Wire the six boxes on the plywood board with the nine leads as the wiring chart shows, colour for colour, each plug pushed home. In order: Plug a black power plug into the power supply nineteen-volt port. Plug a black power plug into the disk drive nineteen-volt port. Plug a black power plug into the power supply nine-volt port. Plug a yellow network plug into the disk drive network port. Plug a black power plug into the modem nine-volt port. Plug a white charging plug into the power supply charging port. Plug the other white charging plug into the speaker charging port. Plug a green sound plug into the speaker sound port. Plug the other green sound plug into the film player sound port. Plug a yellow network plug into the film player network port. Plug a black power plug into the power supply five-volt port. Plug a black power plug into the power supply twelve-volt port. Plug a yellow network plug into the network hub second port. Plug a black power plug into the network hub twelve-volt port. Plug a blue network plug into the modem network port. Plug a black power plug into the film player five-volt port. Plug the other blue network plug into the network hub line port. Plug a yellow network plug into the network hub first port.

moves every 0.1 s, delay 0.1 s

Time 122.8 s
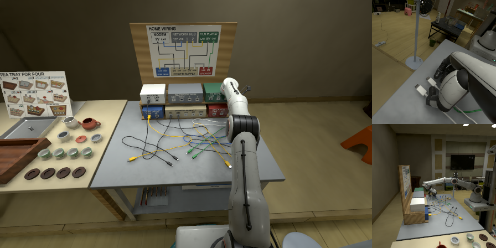C542 R592664419529595509521503402015t524540655i525592656m509562606r486557594l470555585e550590342 E498542

R499501495500506500500t500504500
R499501496500505500500t500508500i500496501
R500501497
Rt500503500i500496501
Rt500501500i500495501
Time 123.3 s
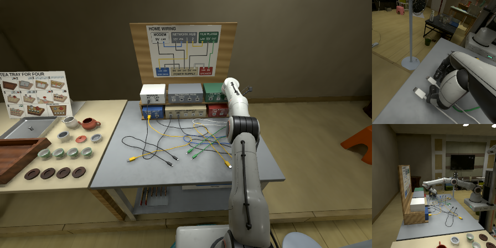C542 R592664417530595507514503401007t524547655i525589656m509562606r486557594l470555585e550592343 E498542

hold
Rt500498500i500499500
Rt500500499i500499499m500500499r500500499l500500499
Rt501503498i501497498m500499495r500500496l500500496
Rl501500496
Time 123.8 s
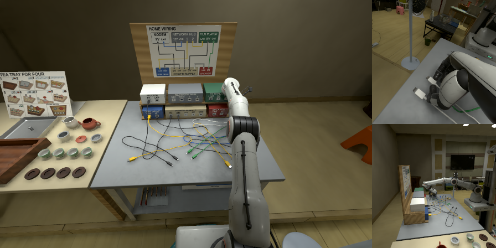C542 R592664417530595507514503401006t524547654i525586656m509562605r486557593l470555585e551592343 E498542

Rt501504499i501497499m500500495r500500496l501501496
Rt500502500i500498500m500500495r500500496l501501496
Ri500499500r500500496
Rt500501500m500500497
R500499499t500500499m500500501r500500501l500500501
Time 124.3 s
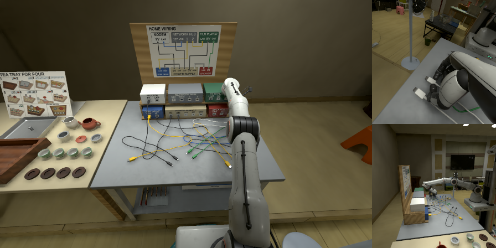C542 R592664417530595507514503401003t525548654i526584656m509561597r486557586l470556578e551592343 E498542

Rt500499500i500501500m500500503r500500502l500500502
Rt500499500r500500502
Rt500499500i500502500
hold
hold
